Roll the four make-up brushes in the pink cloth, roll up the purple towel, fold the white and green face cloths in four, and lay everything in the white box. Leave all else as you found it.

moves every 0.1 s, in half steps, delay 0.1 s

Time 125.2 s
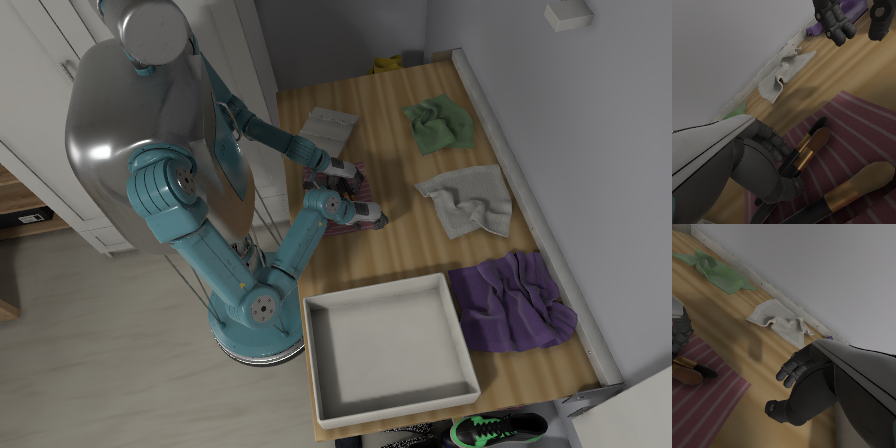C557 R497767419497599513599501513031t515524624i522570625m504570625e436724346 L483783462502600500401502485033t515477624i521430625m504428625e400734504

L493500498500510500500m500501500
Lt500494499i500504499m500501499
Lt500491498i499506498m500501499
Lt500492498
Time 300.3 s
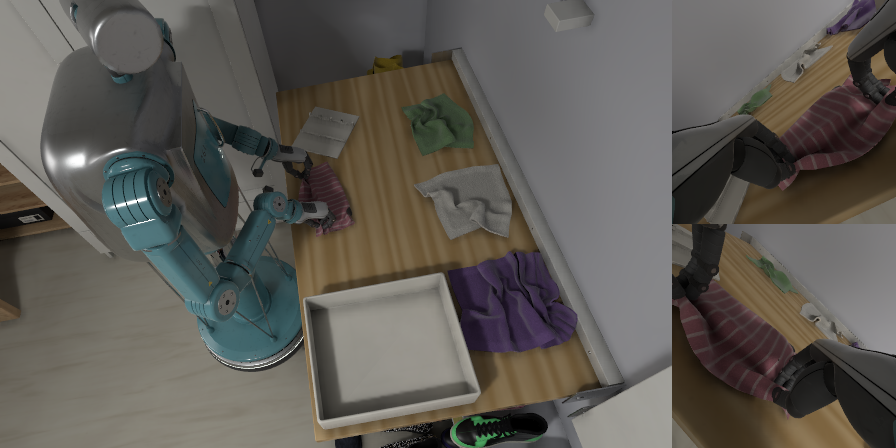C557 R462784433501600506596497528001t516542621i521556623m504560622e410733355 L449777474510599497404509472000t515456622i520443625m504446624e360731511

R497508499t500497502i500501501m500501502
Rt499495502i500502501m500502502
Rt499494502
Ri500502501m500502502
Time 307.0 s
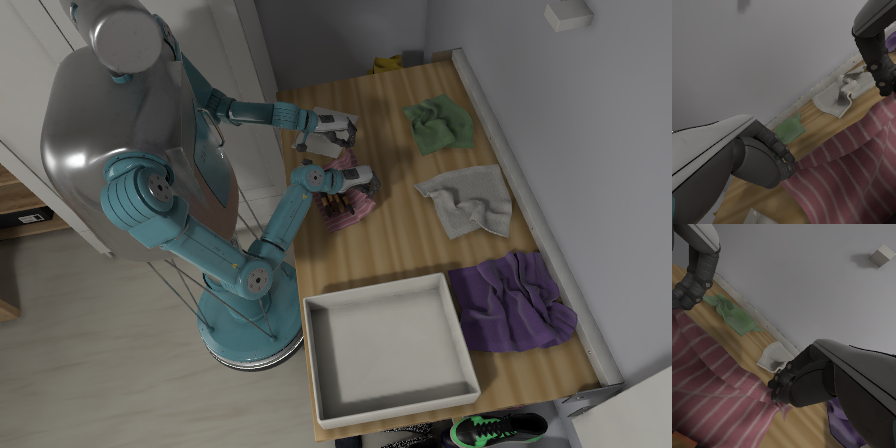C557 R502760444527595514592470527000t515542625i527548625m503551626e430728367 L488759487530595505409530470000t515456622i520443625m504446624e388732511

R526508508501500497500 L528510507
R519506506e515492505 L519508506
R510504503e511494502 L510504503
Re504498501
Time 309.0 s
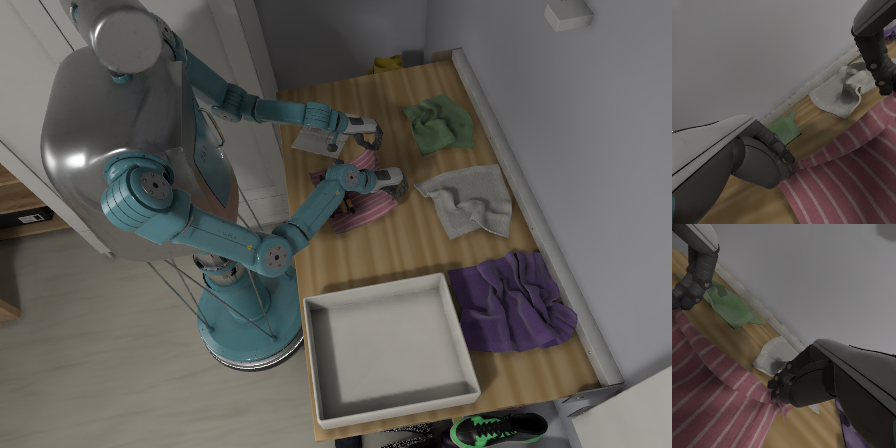C557 R520769447520597511593477528000t515542625i527548625m503551626e442721377 L507768490524597501407523470000t515456622i520443625m504446624e404729508

R522522503498500507500 L520522501498500507500
R520522501498500507500 L520522501498500507500e530486506
R518522502498500507500 L520524501498500505500e532482512
R518524502498500507500 L518526504498500507500e528484507
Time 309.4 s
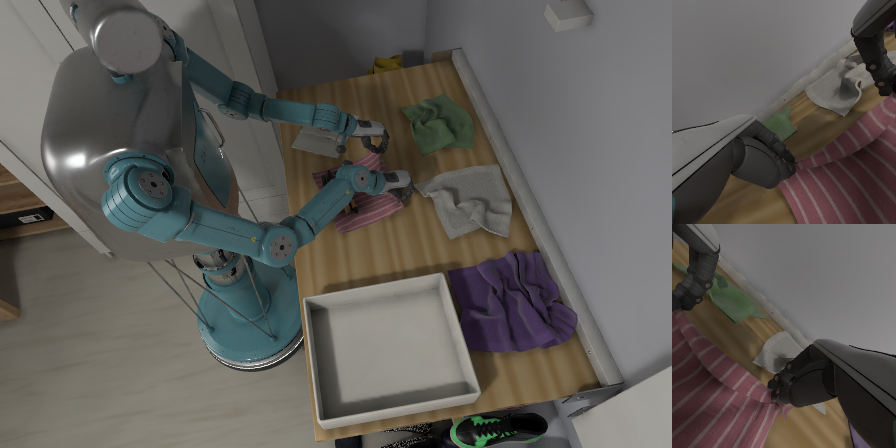C557 R524774447516598510594482528000t515542625i527548625m503551626e445719381 L511773490519598500406518470000t515456622i520443625m504446624e410726508

R517526500498500507500 L516528503498500507500e526486495
R515528501498498507500 L515530501498502507500
R513528502498498507500 L513530502498502507500
R511524502498500505500 L511526500498500507500
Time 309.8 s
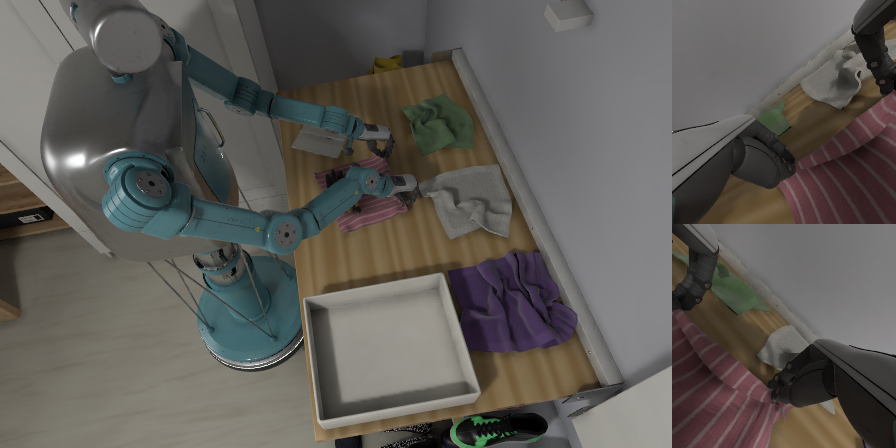C557 R527780447510599509595488529000t515542625i527548625m503551626e448714387 L514780490514599499405513470000t515456622i520443625m504446624e415723507

R509516501 L508518499498500505500
R504508499499500503500e511488507
L500502500
hold
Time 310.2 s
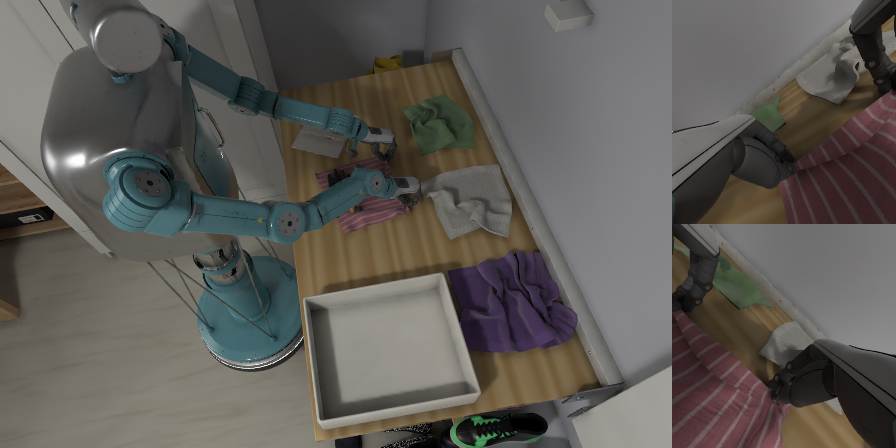C557 R528782447508599508595490529000t515542625i527548625m503551626e450712390 L514782490511599498405510470000t515456622i520443625m504446624e417722506

hold
hold
hold
Rt502520492i493490495m501494496 Lt502488495
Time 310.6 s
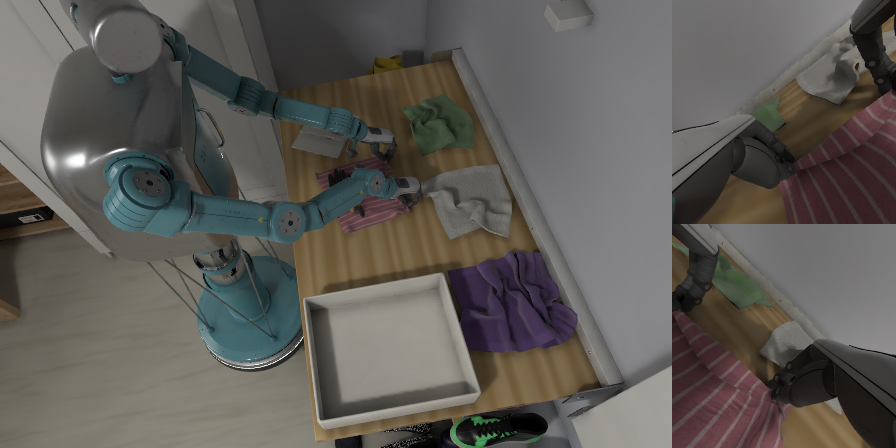C557 R528782447508599508595490529000t515542625i527548625m503551626e450712390 L514782490511599498405510470000t515456622i520443625m504446624e417722506

Rt501513496i494494498m501496498 L503500501t501497499i500507498m500500499
Rt501498499i495505500m501505499 L504500501t500507502i501499500m500495501
Rt502500500i498503501m501501500 L504500501t500509502i501498500
R502500499t503494499i499509499m501505499 L503500501t500515501i500491500m500490501
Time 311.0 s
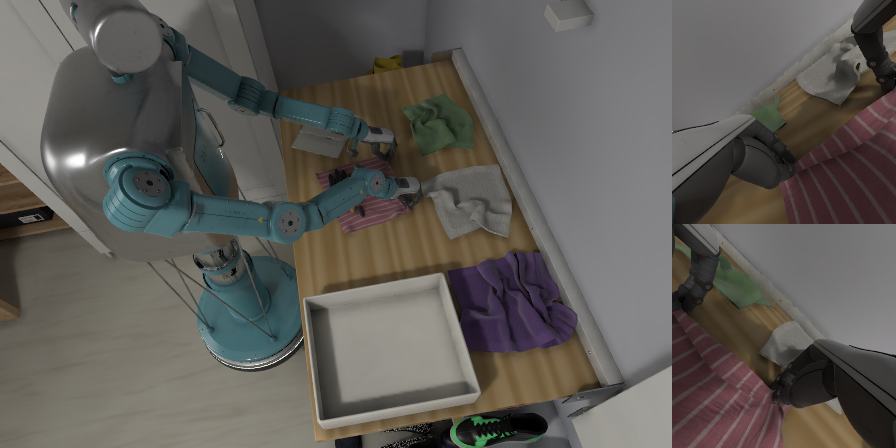C557 R528782447508599508595490529000t512540625i521551626m504554625e450712390 L515782491511599498405510470005t515462624i521443625m504442625e417722505

Rt504499499i499506499m500501500 L503500501t500506501i500497501m500498501
Rt504493499i499514499m500505500 L503500501t500507500i500494500m500494500
Rt501490500i500512500m500509500 Lt500505500i500495500m500495500
Rt500489500m500511500
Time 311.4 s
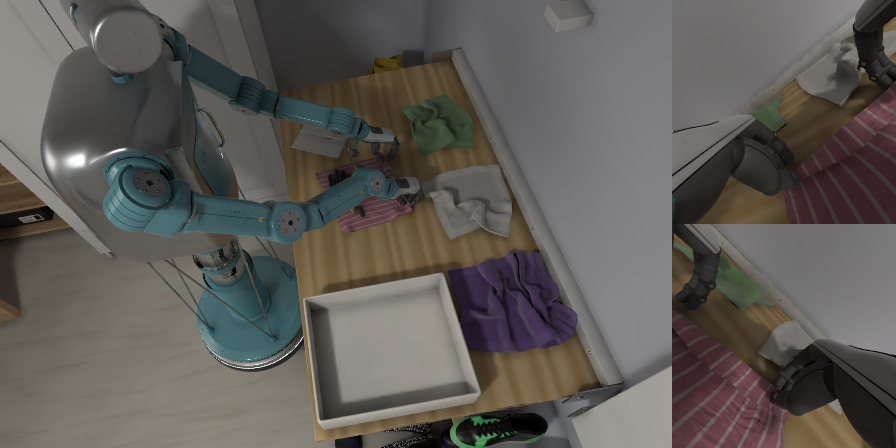C557 R528782447508599507595490529016t516532624i521565625m504561625e450712390 L515782491511599498405510470021t515471624i521435625m504434625e418722505

hold
Rt499496500
R501500502t499497500i500502500m500502500 Lt500502500i500498500m500498500
Rt499497500i500503500m500502500 Lt500503500i500498500
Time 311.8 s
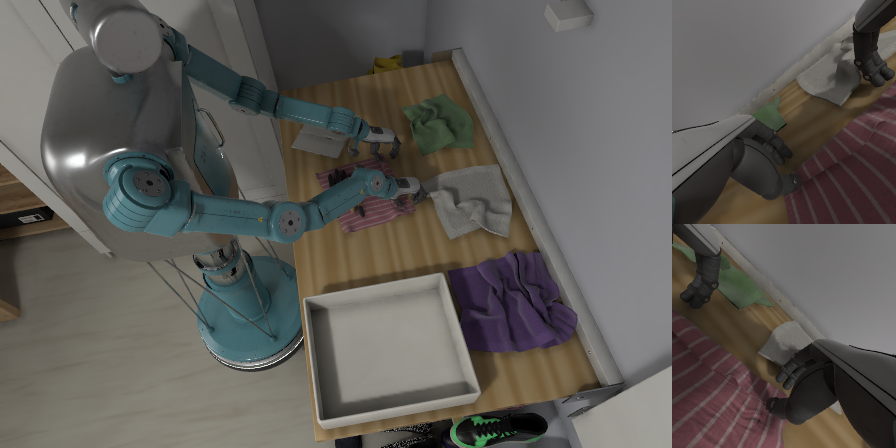C557 R528782447508599508595490529025t515527624i521567625m504567625e450712390 L515782491512599498405510470025t515473624i521433625m504433625e418722505

R500498500m500502500
hold
Rt500498500i500502500m500502500 L502498499t500502500i500498500m500498500
Rm500502500
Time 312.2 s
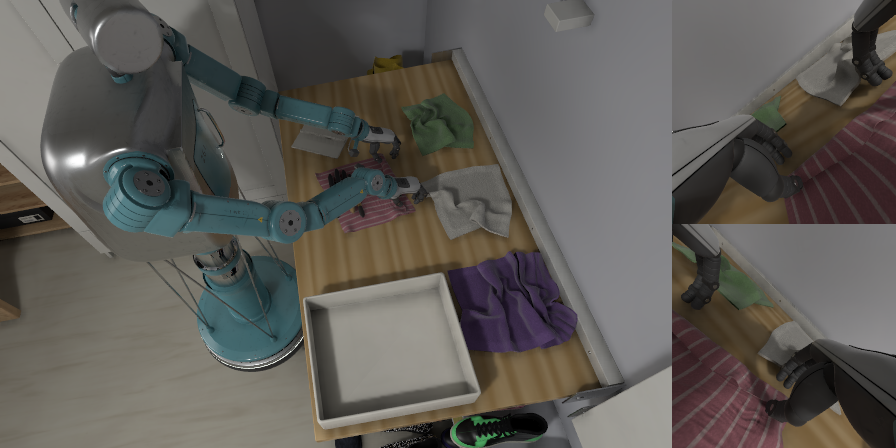C557 R528782447508599508595490529030t515524624i521570625m504569625e450712390 L516782491511599498405510470030t515476624i521431626m504431625e418722505

R500500500t500498500m500502500 Lt500502500i500497500m500498500
R500496500 L501498502t500502500
R500492500t500498500i500501500m500502500 L498492501m500498500
R497478499501500497500 L498476501501500497500
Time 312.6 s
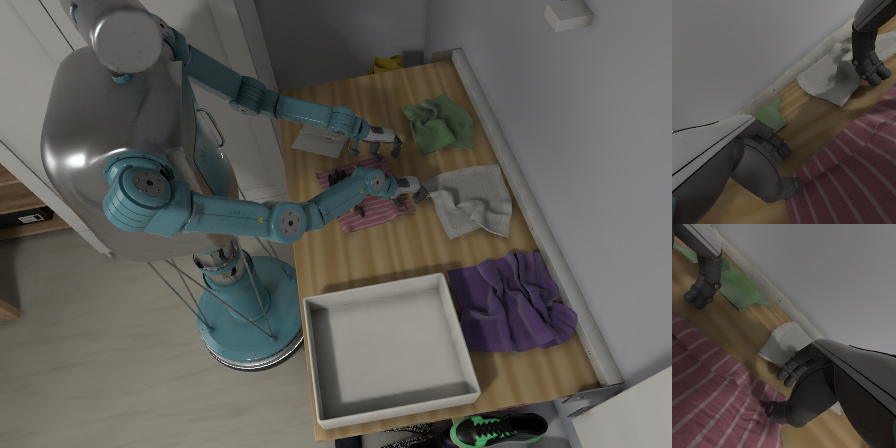C557 R528781447508599507595490529034t515523624i521571625m504571625e451712389 L516781491512599498405510470034t515478624i521428626m504429625e418722506

R494462500502502495500e499510462 L496462499502500495500
R490456497502502495500 L496456499502500495500
R486458497 L491458499
R475466494501500497500 L475464496501500497500
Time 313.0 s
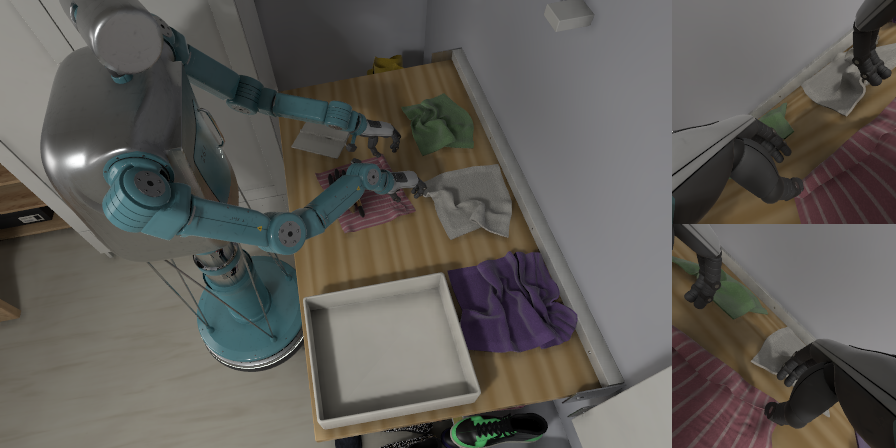C557 R526772447512599509595486528036t515522624i521572625m504572625e450714382 L514772491515599499406514470035t515478624i521428626m504427625e415723508

R458472490 L456472495
R436476482500500500500 L432478493
R420480478 L415480488
R413484476 L404484488e427520528
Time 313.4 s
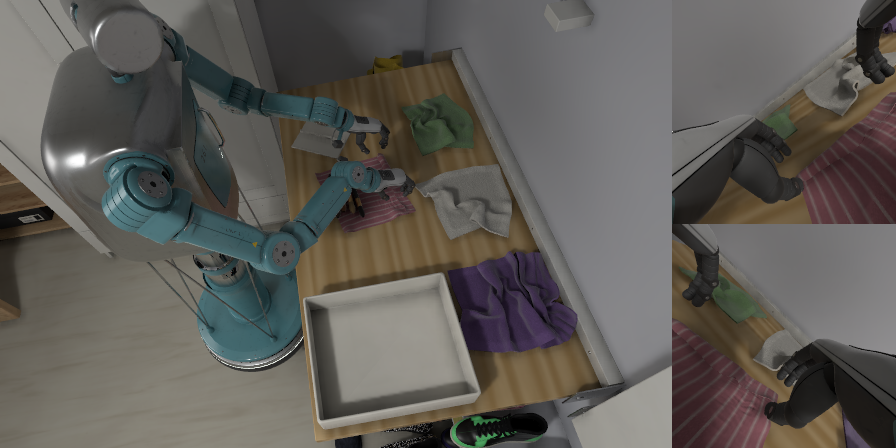C557 R512767443512599509595486528036t515522624i521572625m504572625e444720371 L499767489516599499406515470035t515478624i521428626m504427625e404727513

R410488475 L404488488e428516526
R415496477 L411496487499500503500e433512520
R420502480499500503500 L417502487e437510514
R423506481 L421506488499500504500e441506513
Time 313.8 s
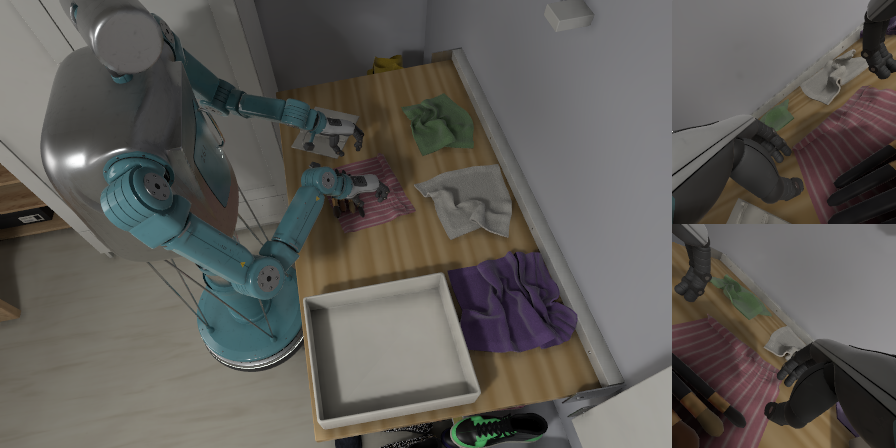C557 R495766438512599509595486528036t515522624i521572625m504572625e435725361 L481766486515599499406514470035t515478624i521428626m504427625e390730517

R425510480499500504500 L421508488500502506500
R424516478498502505500 L421510488498502507500
R425520480498502507500e463510473 L426514488498502507500
R439518484 L440516492498502507500
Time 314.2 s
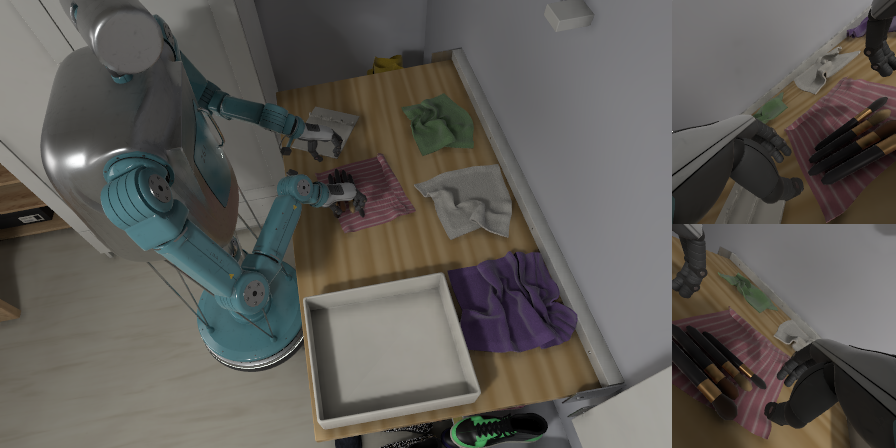C557 R480769434509599508596489527036t515522624i521572625m504572625e426728355 L467768484511599498405510471035t515478624i521428626m504427625e377730519

R457514488499500504500 L457512492
R476510494 L477506495499500504500
hold
L500502500
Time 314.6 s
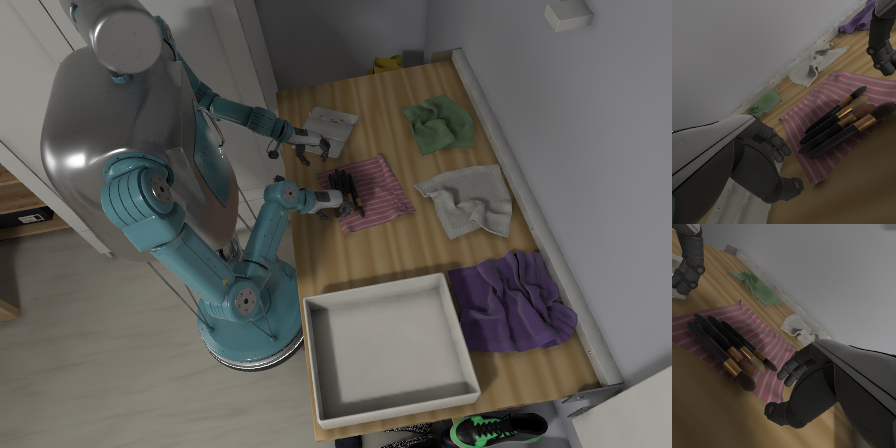C557 R474771432507599508596491527036t515522624i521572625m504572625e423729352 L460769482508600497404507472035t515478624i521428626m504427625e373730520

hold
hold
hold
hold
R501500508504500494500t501498500i500502500m500501500 L505500496499504492500t500502500i500498500m500499500
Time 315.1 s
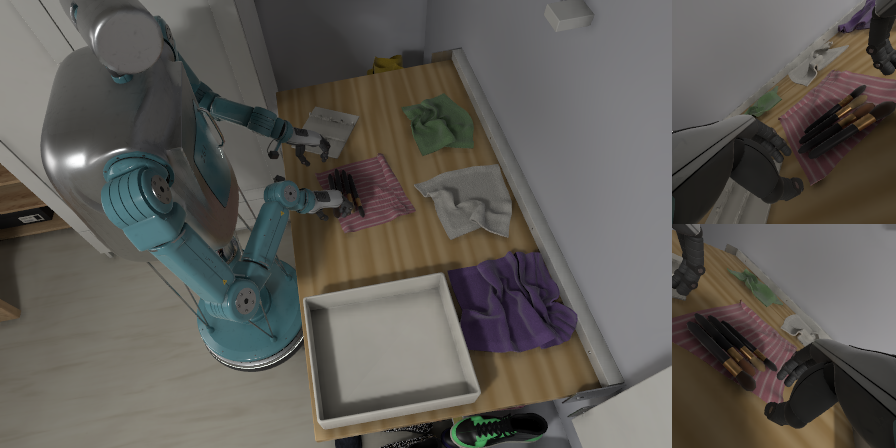C557 R475771432507599508596491527036t515522624i521572625m504572625e423729352 L460770482508600497404507472035t515478624i521428626m504427625e373730519

R499500515510500488500t501497500i500504500m500503500 L512500492496508482500t500503500i500497500m500498500
R498502524517498481500t500496500i500505500m500504500 L517502488494512472500t500505500i500496500m500496500
R498502530519498476500i500503500 L522502486492514467500t500503500i500498500m500498500
R498504530521498475500t500495500i500504500m500504500 L524504483490514467500t500505500i500496500m500495500
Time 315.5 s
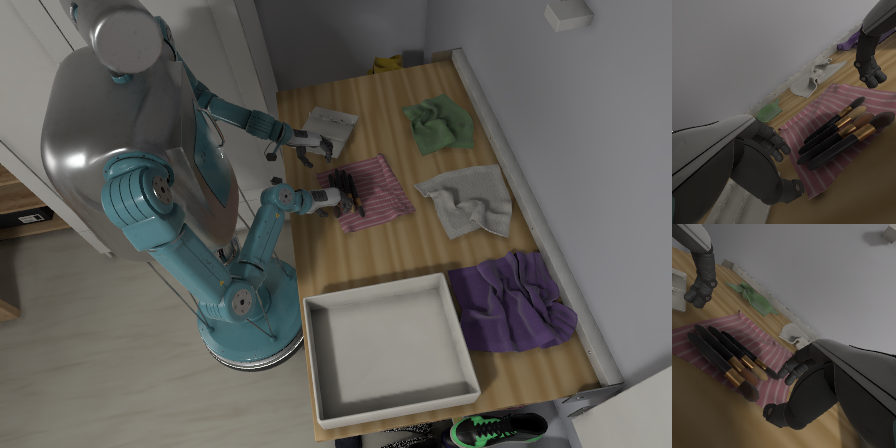C557 R475771437519597518594477526043t515518624i521576625m504576625e418730352 L465770480525597493405523478042t515482624i521424626m504424625e369729521

R497502529522498477500t500497500i500502500 L522504486491512469500t500502500i500498500m500498500
R499504526519500481500t500495500i500504500m500504500 L521506486492510473500t500505500i500495500m500495500
R498502524515500484500t500498501m500502500 L517506488492508477500t501502500i500498500m500498500
R499502522512500487500t500497501i500503501m500503500 L514506491492506484500t501504500i500496500m500497500
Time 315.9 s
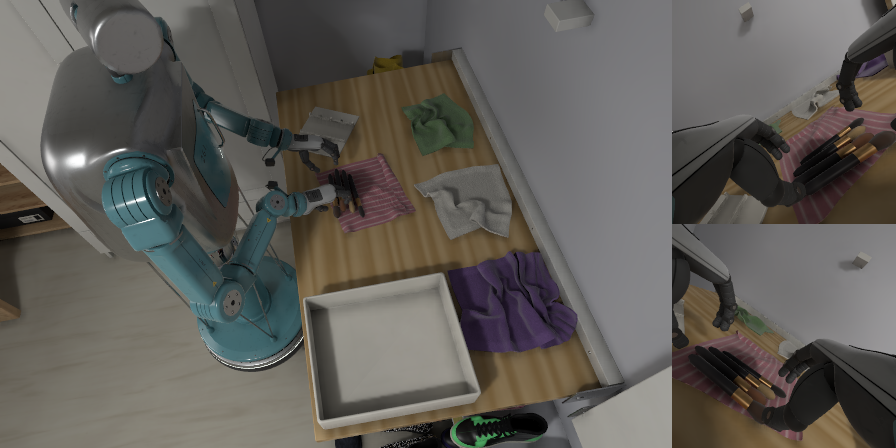C557 R475771443532590531589461523052t515514624i521580625m504580625e412732354 L470770477542589485410540484050t515486624i521420626m504420625e366729519

R502504516510500492500t500498500i500502500 L510508492494504489500i500498500e499504490
R502506512505500496500i500501500 L508508493498502494500t500502500e503504490
R503508509 L506510494e503504490
R501514508 L504516494e502504489
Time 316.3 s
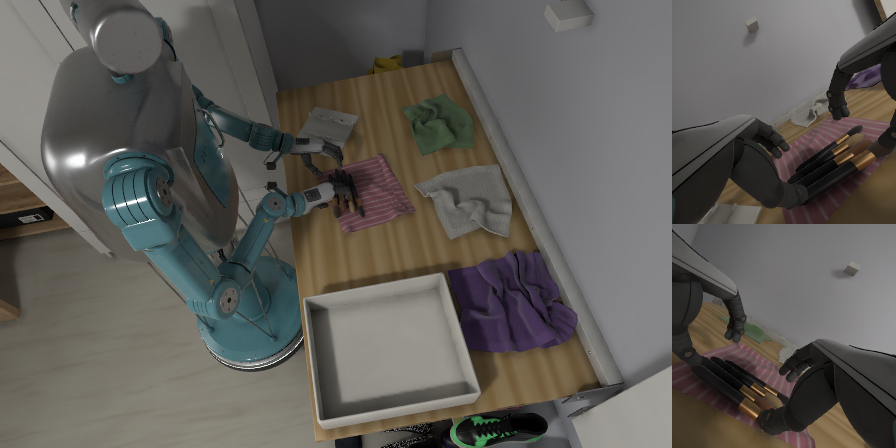C557 R476773447535587534587456521055t515512624i521582625m504582625e411733356 L472773475546587482411544484054t515488624i521419626m504419625e366730517

R500520506 L502522495e501506485
R500524506 L502524495e500506483
R502526506 L501524497e499506485
R501522504 L502520499e500504487
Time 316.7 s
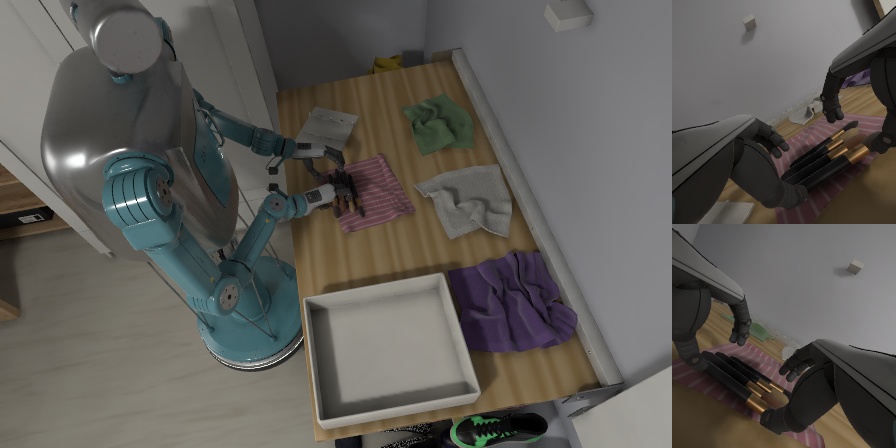C557 R476777448535587534588456521055t515512624i521582625m504582625e410734359 L472777474546587482411544484054t515488624i521419626m504419625e366731514

R501516504 L502516499e501502491
R503508503 L502510499e502502495
R504504501 L504504499e503502497
R504500501 L504500501e504500499
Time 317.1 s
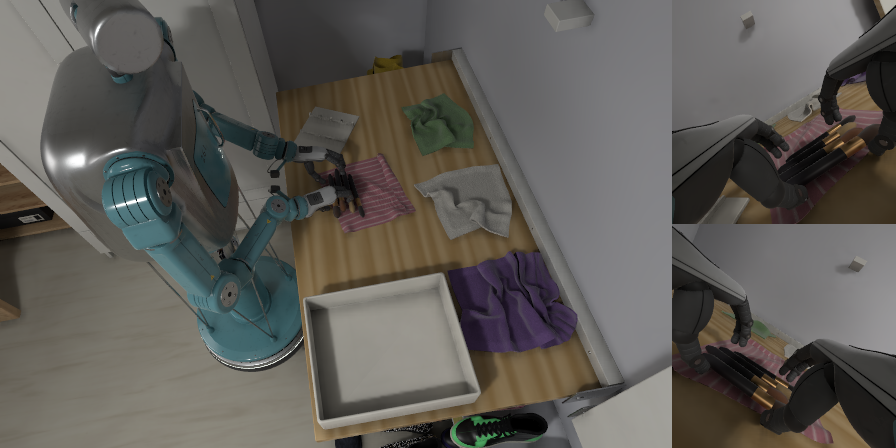C557 R476779448535587534588456521055t515512624i521582625m504582625e410734360 L473779474546587482411544484054t515488624i521419626m504419625e366732513

R505500502 L504498501e503500501
R505500502 L504500501e503500501
R505502502 L504500501e504500501
R505500502 L504500501e504500501
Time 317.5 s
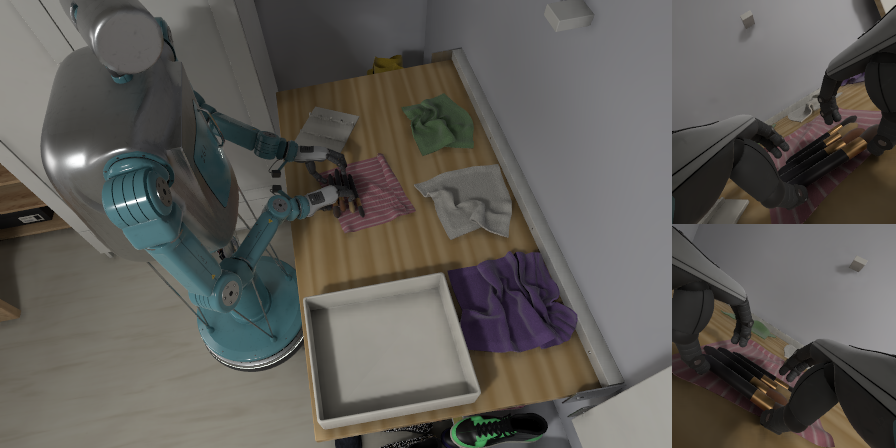C557 R477779449535587534587456521055t515512624i521582625m504582625e411734361 L474779474546587482411544484054t515488624i521419626m504419625e367732513

R507500502 L504500501e504502501
R507500502 L506500500e504502501
R507500502 L507500502e506500500
R507500502 L507500502e506500500
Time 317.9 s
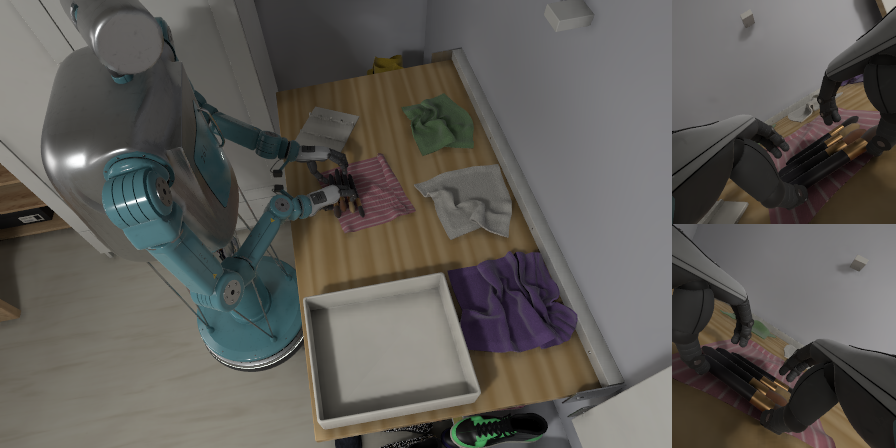C557 R479779449535587534588456521055t515512624i521582625m504582625e412734361 L475779474546587482411544484054t515488624i521419626m504419625e368732513

R510500503 L507500502e506500500
R510500503500498500500 L507500502500498500500e506502500
R511500502 L509500501e506500500
R509500501 L509502501e508500499
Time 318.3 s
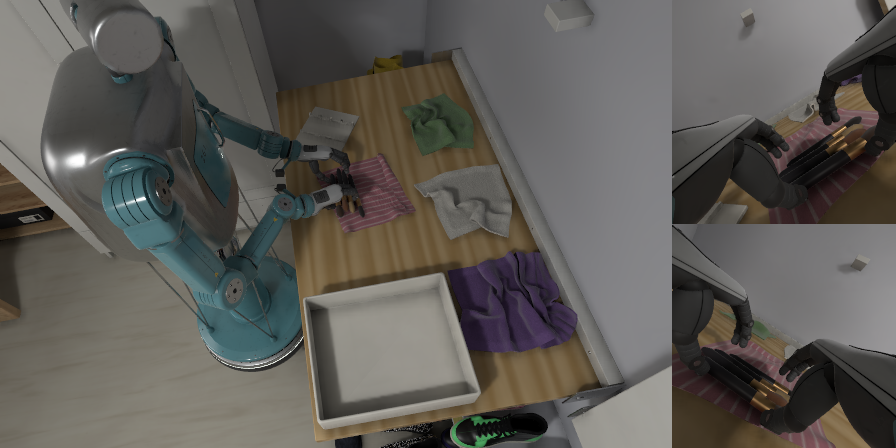C557 R481779450535587535587456522055t515512624i521582625m504582625e413734362 L477779475546587482412544484054t515488624i521419626m504419625e370732513

R510500503 L510500503
R511500502 L510500503
R513500502500498500500 L510500503
R513500502 L510500503
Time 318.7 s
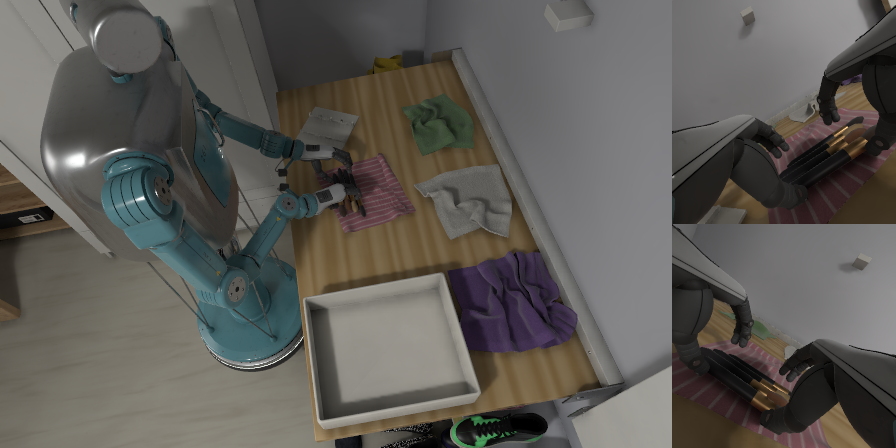C557 R483779450535587535587456522055t515511624i521582625m504582625e415733363 L478779475546587482412544484054t515488624i521419626m504419625e371732513

R511500502 L510500503
R511500502e515498501 L510500503
R514500503500498500500 L511500502
R515500501 L511500502500498500500
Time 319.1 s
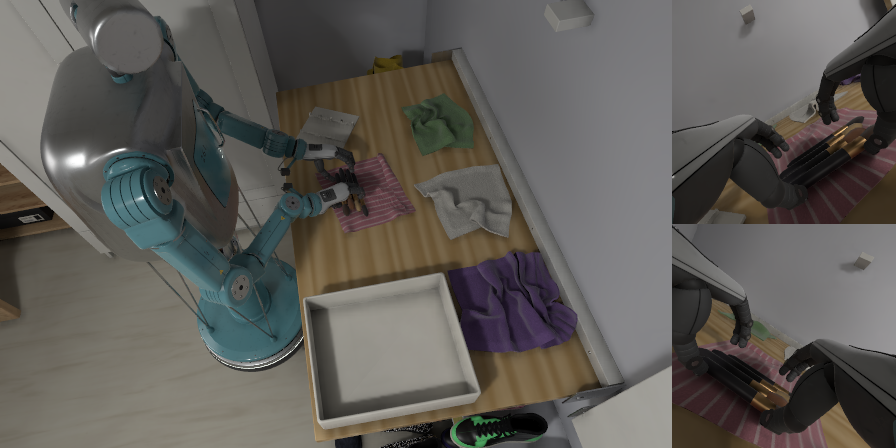C557 R486779451534587535587456523055t515511624i521582625m504582625e418733363 L481779476546587482412544483054t515488624i521419626m504419625e373732513

R513500502 L511500502
R511500502 L510500503
R510500503 L508500504
L504500501
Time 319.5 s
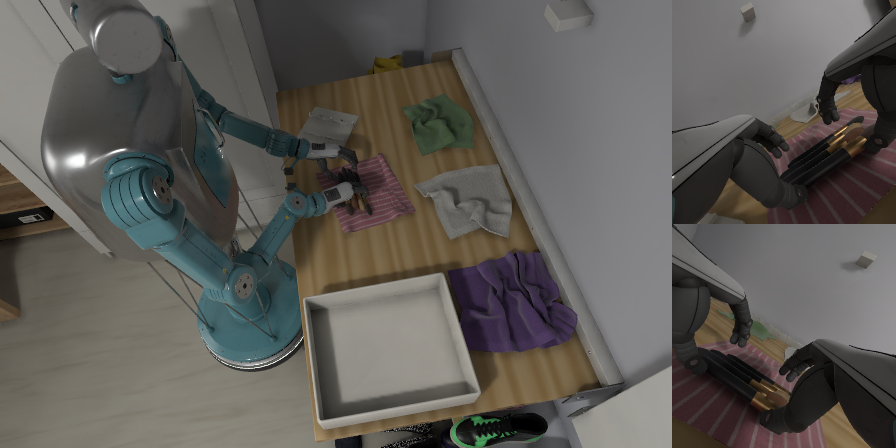C557 R488779451534587535587456523055t515511624i521582625m504582625e420732364 L482779476546587482412544483054t515488624i521419626m504419625e375733513

hold
hold
hold
R502500499500498500500 L503500501
R504500501 L504500501
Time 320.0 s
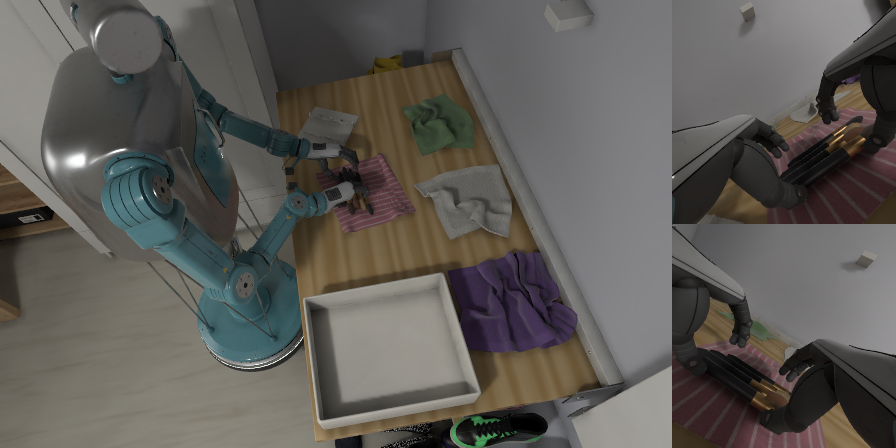C557 R488779451534587535587456523055t515511624i521582625m504582625e420732364 L483779476546587483412544483054t515488624i521419626m504419625e375733513

R509500501 L507500502
R510500503 L507500502499498498500
R512500504 L510500503
R512500504 L509500501
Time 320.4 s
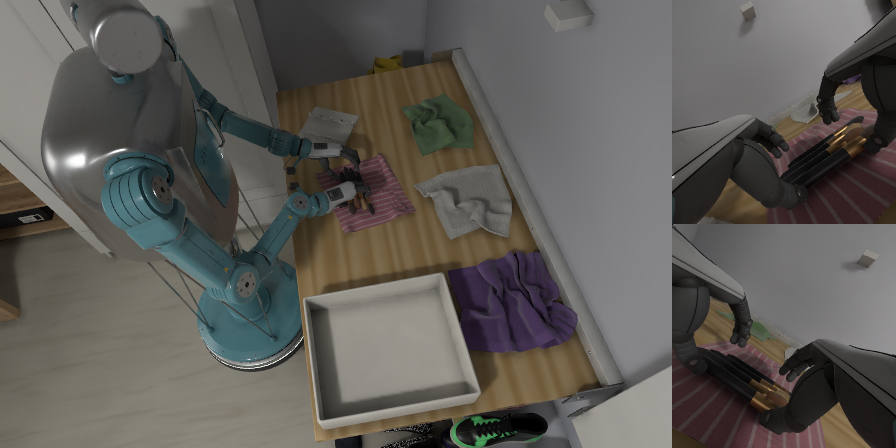C557 R490779452534587536587456524055t515511624i521582625m504582625e421732365 L484779477547586483412544482054t515488624i521419626m504419625e376733512

R511498502 L510500503
R511500502 L510500503501498502500
R511500502502498499500 L510500503
R511500502 L509500501
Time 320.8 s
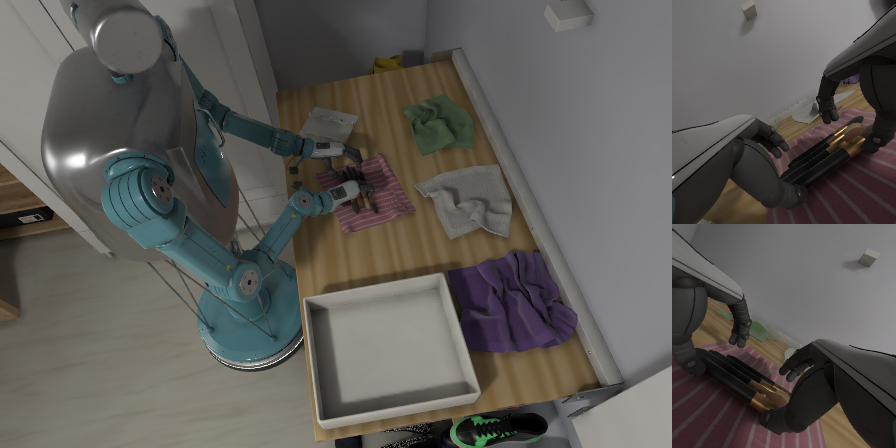C557 R492779452534587536587456524055t515511624i521582625m504582625e423731366 L486779477547587483412544481054t515488624i521419626m504419625e378733512

R511500502 L509500501
R512500504 L510500503
R511500502 L510500503500498500500
R511500502 L510500503
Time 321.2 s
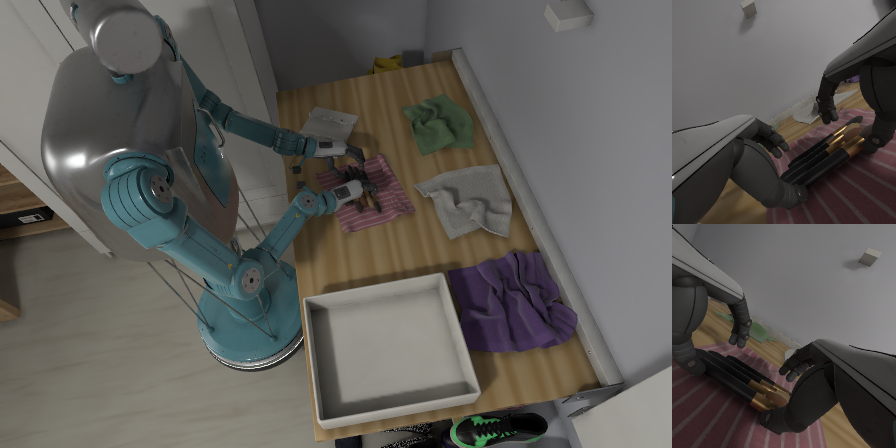C557 R495779453534587537586456524055t515511624i521582625m504582625e424731367 L488779478547587483412544481054t515488624i521419626m504419625e380733512

R511500502 L511500500
R511500502500498500500 L511500502
R511500502 L510500503500498500500
R511500502 L507500502
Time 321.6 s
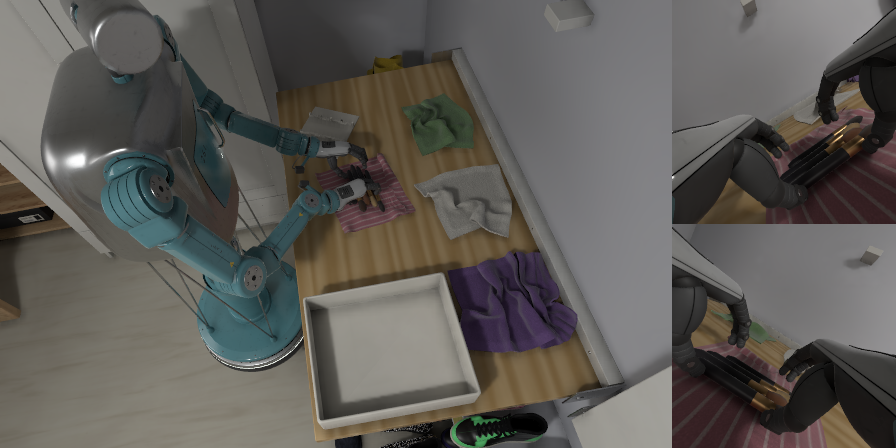C557 R497779453534587537586456525055t515511624i521582625m504582625e426730367 L490779478547587484412544480054t515488624i521419626m504419625e382733511

R509500501 L507500502
R507500502 L507500502
R504500501
hold
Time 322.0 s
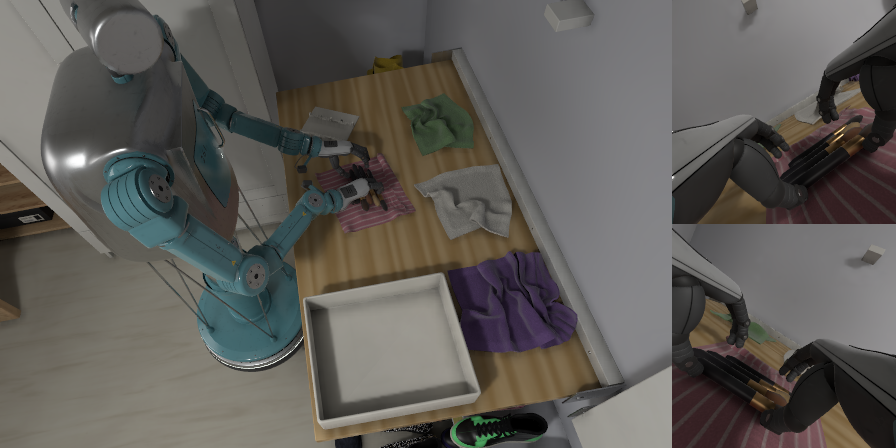C557 R499779454533587537586456525055t515511624i521582625m504582625e427730368 L492779479547587484412544480054t515488624i521419626m504419625e383733511

hold
hold
R497490499 L496490499
R495478498498502501500 L494480500503498501500
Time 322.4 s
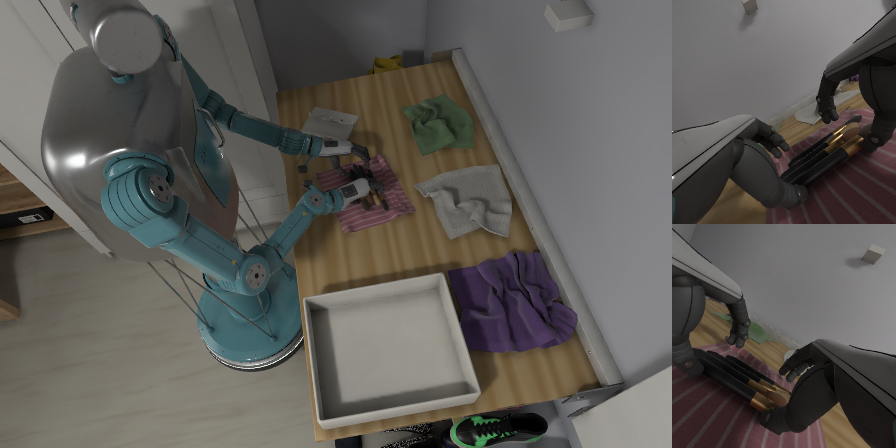C557 R499779454534587537586456525055t515511624i521582625m504582625e427730368 L491779479547587484412544480054t515488624i521419626m504419625e382733511

R494468496495502504500 L492468501503498503500
R496464495494502506500e521488482 L492464501503498508500e508490529
R499468492492502507500e524486485 L496468506503496509500
R501476491490502508500t500502500i500499500e524486489 L498476505505496513500t500499500i500501500m501501500
